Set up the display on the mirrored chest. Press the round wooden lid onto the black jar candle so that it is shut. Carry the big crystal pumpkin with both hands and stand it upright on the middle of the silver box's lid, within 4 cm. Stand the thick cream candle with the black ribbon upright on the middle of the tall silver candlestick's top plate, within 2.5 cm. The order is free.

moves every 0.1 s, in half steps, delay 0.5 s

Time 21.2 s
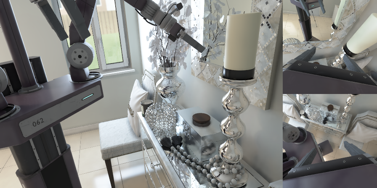C522 R450508380524594523573498432110e372457369 L558537450575564482481495402110e453460452

R499510499e500510500 L499508499e500510500
R499518499e500520500 L499516499e500520500
R499524499e500530500 L499524499e499530499
R499532499e500536500 L499532499e500536500
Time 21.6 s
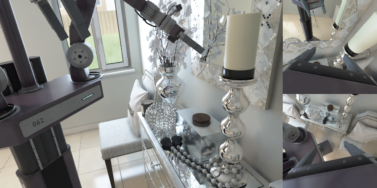C522 R450508380524594523573498432110e372457369 L558537450575564483482495402110e453460452

R499542499e500542500 L499540499e500542500
R499548499e500544500 L499548499e503544500
R499554499e497544500 L499556499e506546500
R499548499e499544501 L499548499e503544500
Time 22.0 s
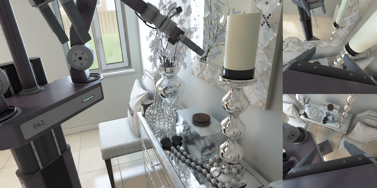C522 R450511380524594523573498432110e372460369 L558540450575564483482495402110e453464452

R499544499e500544500 L499544499e500544500
R499542499e500544500 L499540499e500544500
R497544497e500544500 L499542499e500544500
R497544497e500544500 L499542499e500544500
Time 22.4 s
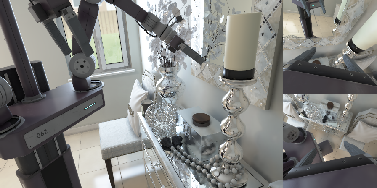C522 R450522380524594523573498432110e372469369 L558551450575564483482495402110e453473452

R499544499e500544500 L499544499e500544500
R499540499e500544500 L499542499e500544500
R499542499e500544500 L499542499e500544500
R499542499e500544500 L499540499e499542499
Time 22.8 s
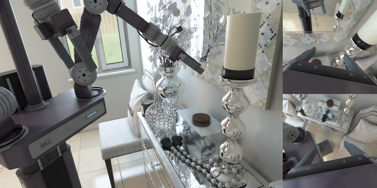C522 R450531380524594523573498432110e372479369 L558560450575564483482495402110e454482452

R497544500e500542500 L499542499e500542500
R499542499e500542500 L499540499e500542500
R499540499e500542500 L499540499e500542500
R499538499e500542500 L499538499e497542500
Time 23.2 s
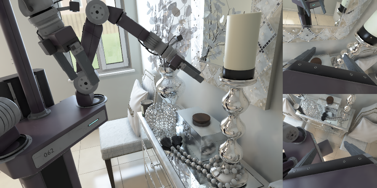C522 R450540380524594523573498432110e372488369 L558569450575564483482495402110e454491452

R499540499e500542500 L499540499e500542500
R499540499e500542500 L499540499e500542500
R499542499e500542500 L497542500e500542500
R499544499e500542500 L499542499e500542500
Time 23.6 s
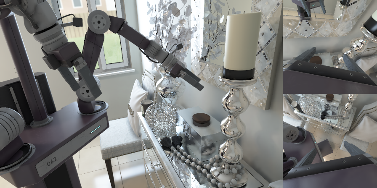C522 R450549380524594523573498432110e372497369 L558578450575564483482495402110e454500452

R499540499e500542500 L499540499e500542500
R499538499e500542500 L499538499e499542499
R499542499e500542500 L499540499e500542500
R499542499e500542500 L499540499e500542500
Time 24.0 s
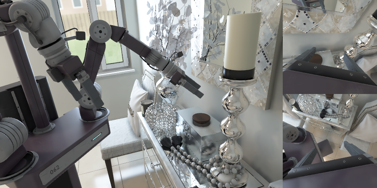C522 R450558380524594523573498432110e372506369 L558587450575564483482495402110e454509452

R499540499e500542500 L499540499e500542500
R499540499e500542500 L499540499e500542500
R499542499e500542500 L499542499e500542500
R499540499e500542500 L499540499e500542500
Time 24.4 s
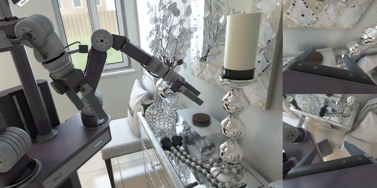C522 R450567380524594523573498432110e372515369 L558596450575564483482495402110e454518452

R499538499e500542500 L499536499e497542500
R499532499e503542500 L499530499e494540500
R497524500e503534500 L499522499e494534500
R499514499e500522500 L500514500e497520500
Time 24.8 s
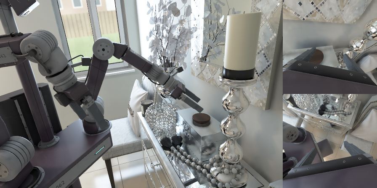C522 R450576380524594523573498432110e372523369 L558605450575564483482495402110e454527452

R499506499
L497502500
hold
L499500499
